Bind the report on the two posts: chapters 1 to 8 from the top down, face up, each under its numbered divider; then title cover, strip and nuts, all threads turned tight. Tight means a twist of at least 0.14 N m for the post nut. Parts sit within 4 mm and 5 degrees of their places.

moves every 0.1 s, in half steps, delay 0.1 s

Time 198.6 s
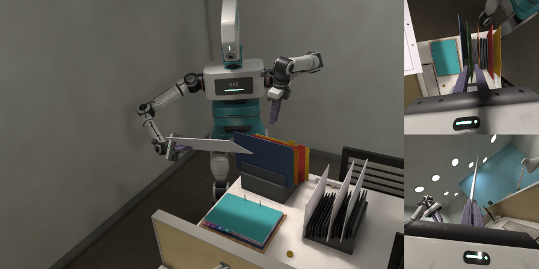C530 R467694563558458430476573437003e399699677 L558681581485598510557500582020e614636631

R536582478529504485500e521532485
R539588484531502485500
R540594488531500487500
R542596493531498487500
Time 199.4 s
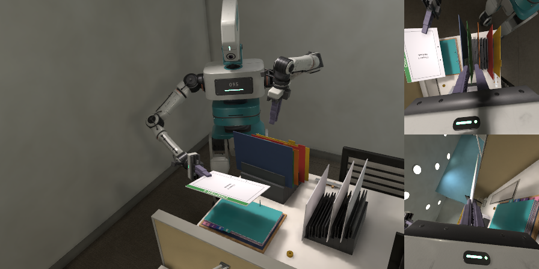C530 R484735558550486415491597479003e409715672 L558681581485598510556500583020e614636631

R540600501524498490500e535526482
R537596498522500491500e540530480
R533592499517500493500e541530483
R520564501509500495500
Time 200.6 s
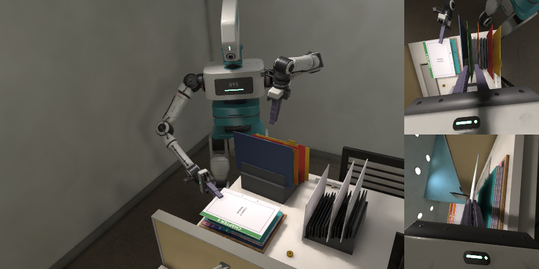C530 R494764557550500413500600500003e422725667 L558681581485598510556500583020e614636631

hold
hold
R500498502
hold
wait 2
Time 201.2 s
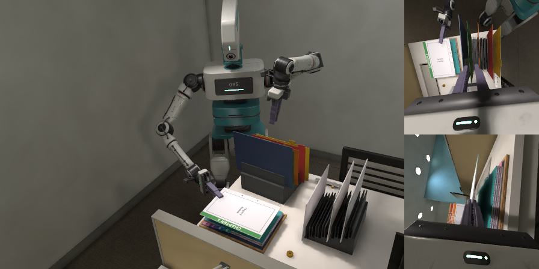C530 R494764558550500413500600500003e422725667 L558681581485598510556500583020e614636631

R508500513 L507534483500504500491e501510494
R514504527 L516566466500508502500e504526487
R516508527 L525574462506510501500
R513506520 L526564468511510498500
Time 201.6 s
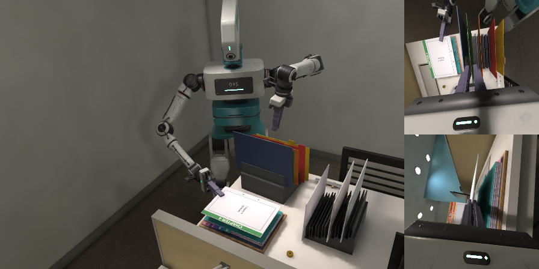C530 R496765561550500413500600500003e422726669 L561690576485598512560500580011e614638629

R508504513 L515542482507506497500
R505506509 L505520495502502498500
R503504505 L502506500
R502508502
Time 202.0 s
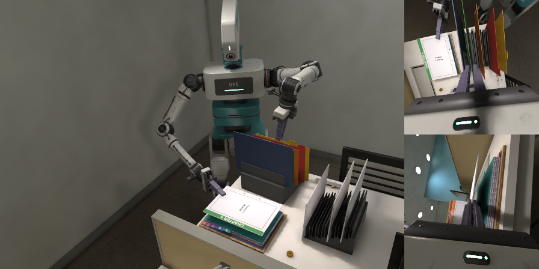C530 R498767564550500413500600500003e422727671 L564698573487598517563495578011e611644625

R500510500
R500512500
R500514500
R500514500
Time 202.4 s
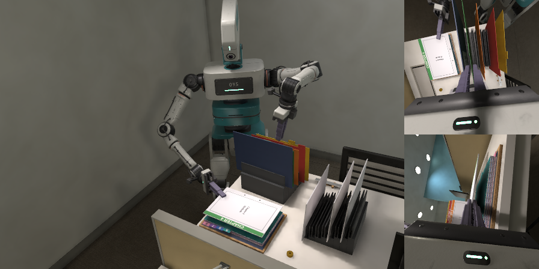C530 R498769564550499413500600500003e423728670 L564699573487598517563495578011e611644625

R500510500
hold
hold
hold
R500504500499498506500
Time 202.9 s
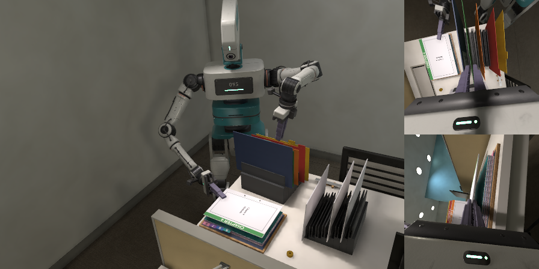C530 R498771564550498413502600499003e425729670 L563698573487598517563495578011e611644625

R500506500498498510500
R500508500500498512500
R500510500500500512500 L498508500
R500512500500500512500 L497546504
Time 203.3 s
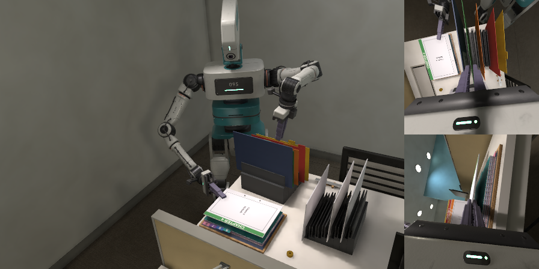C530 R498770564551499414498600498003e424728669 L563698573487598517563495578011e611644625

R500514500502500512510 L497582508
R500514500504500511507 L497576508
R500516500 L495548505
R500510498501500506500 L495526503
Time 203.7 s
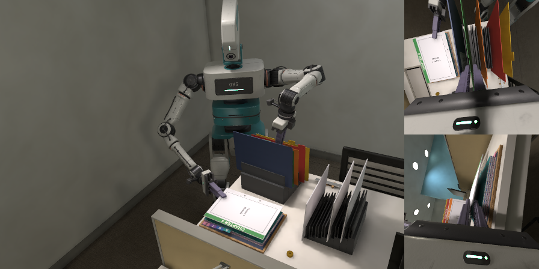C530 R498772564551502414495600499013e424728670 L563713575487598517563495578011e615649625

L497514504500500500489
R500498500 L500506500
R498498500 L500504500
R496498501
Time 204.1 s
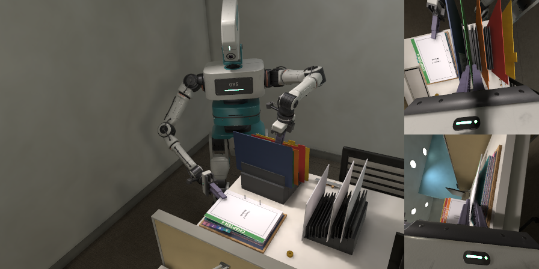C530 R498772564551503414493600499010e424728670 L562715575487598517563495578001e616651624

R492498501
R486500502
R473498504
R446496521
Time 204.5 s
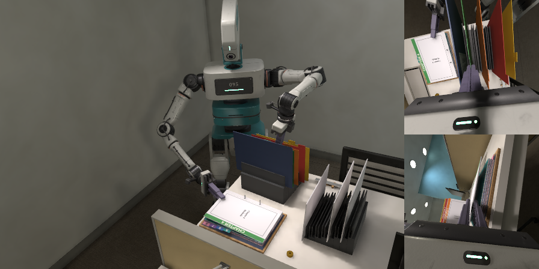C530 R495772564551503414493600499010e423727670 L562715575487598516563495578000e616651625

R427496539e449468528
R446500532
hold
hold
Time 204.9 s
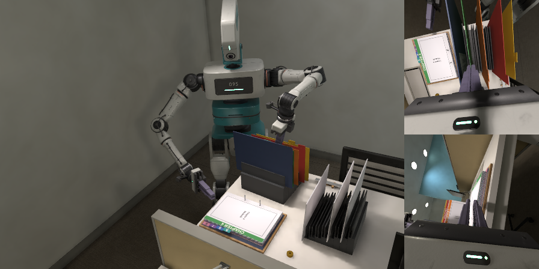C530 R484771570551503414493600499010e414722675 L562715575487598516563496578000e616651624

hold
R500500500
hold
hold
R500502500
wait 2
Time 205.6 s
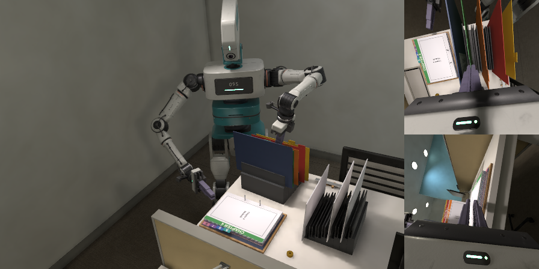C530 R484771570551503414493600499010e414722675 L562715575487598517563496578000e616651624

hold
R474504512487500506510 L500454498
R450510522474502510500 L496410499e477460506
R449518526470502511500 L480400509502500500500e472454510
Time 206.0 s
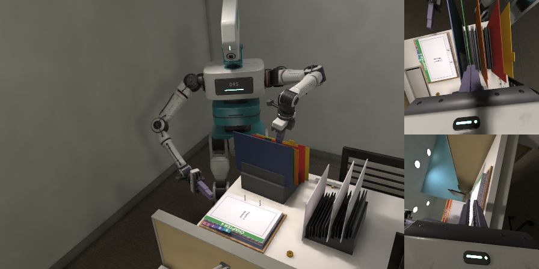C530 R480772571551499414490599493010e414723675 L562709575486598517563495578001e615649625

R464522524467502513500 L464420522504500503500
R465518527469502515500 L445446540505500505500
R458508532471504517500 L428466557505500507500
R447492538472506520500 L418476566507500509500
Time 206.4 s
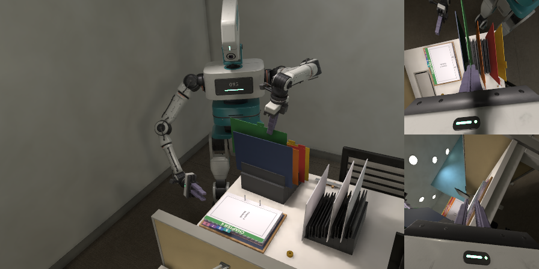C530 R471776577551484415479593470020e418727677 L553694582484597519563495578000e610641626

R440480545472506522500 L416480565507500509500
R431468549474506522500 L419482564507500509500e484486501
R428458553478506523500 L418482566509500510500e479484503
R428452555480506523500 L418482567509500510500
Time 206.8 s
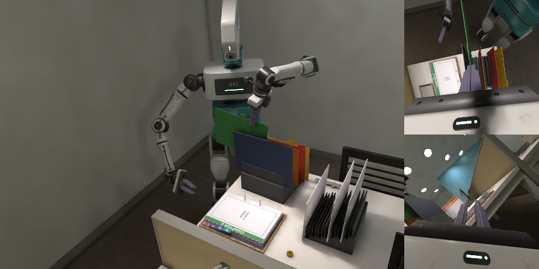C530 R457771587550475417463580454020e414726683 L534689596478595523563495578000e608638627

R430450557480506523500 L416482565507498509500
R435450562478504523500e457452538 L417482563507498509500
R442452569476502522500e464454533 L418482566509500510500
R449458573474502522500 L418482566509500510500
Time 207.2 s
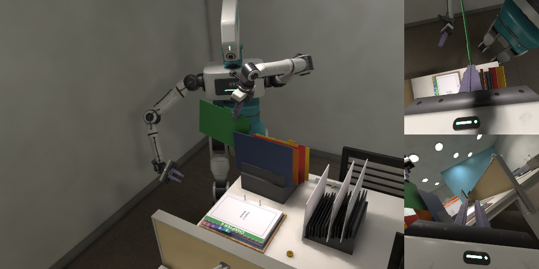C530 R442760601552472419448564444020e402716692 L516685610472592528563495578000e602636626

R459464576472500522500 L419484564507500509500
R470468580472496522500 L419482564507500509500e459488501
R480474582472494520500 L418482566507500509500e457486505
R490480584471492517500 L418482566507500509500e453490504
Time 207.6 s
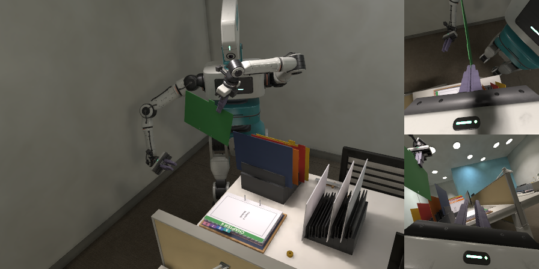C530 R434752618558466426439542433020e397708700 L498682625466588533563495578000e593633626

R496486585471490517500 L421486560505500509500e451492504
R502488584471490517500 L426496541499500506500e448492508
R509486581471490517500 L439510512493500503500e450494508
R521482568471490517500 L471526467484500497500
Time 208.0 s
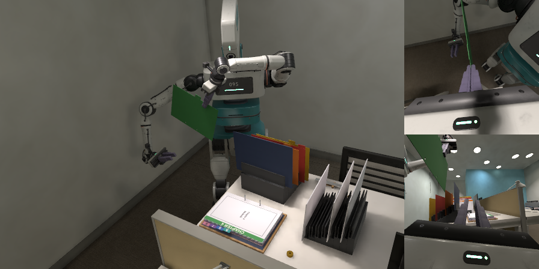C530 R433749637568460439440518422020e396706703 L481680636463587534563497578000e581631628

R532478552475492516500 L505534434475500492500
R528482527484494510500 L527506458478494484500
R515490507 L533478497487488478500
L527508496491488478500
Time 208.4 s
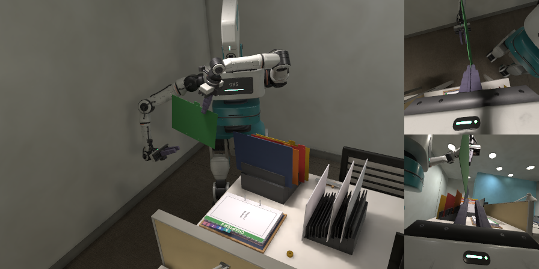C530 R439745646574458448443500418020e394703706 L483683627470594519561503579000e576628630

L517560472493492483500
R501500496 L509586455496496489500
L506590450497498493500e487534480
L504586452497500495500e487534480
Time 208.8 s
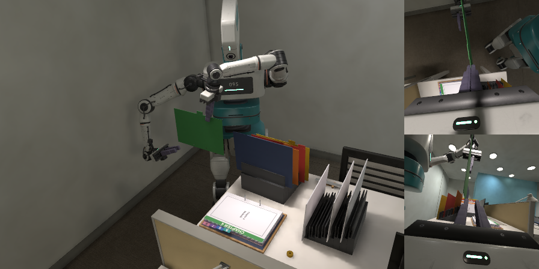C530 R439745646575458449443500418020e394703705 L486696621481597514557499582000e572629631

L503574458496502497500e489534480
L501550468496500499500e494522489
L501526482e496506497
Le498496502
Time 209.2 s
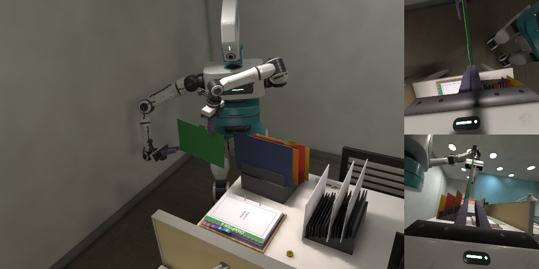C530 R439745645575458448443500418019e394703706 L487710614483597514559498581001e570636626

L497500495
L497500495
hold
R502498502
R493500507
